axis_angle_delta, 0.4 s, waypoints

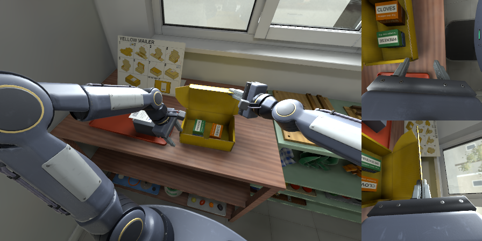R 552 -13 242, 69 65 -31, 38 4 92, 2. L 399 164 80, 15 -34 -93, -98 9 -19, 64. Base. Head 18 48. Camera 46 25 599, 64 21 -74, 32 -95 0

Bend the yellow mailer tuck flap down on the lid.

right position: 0.2 0.0 -0.3; rotation: 0.06 0.99 0.11 0.2; gripper: 5.3
left position: -0.1 0.0 -0.4; rotation: 0.28 0.96 -0.04 0.8; gripper: 6.4
base: 0.0 0.0 0.0
head: -0.2 0.0
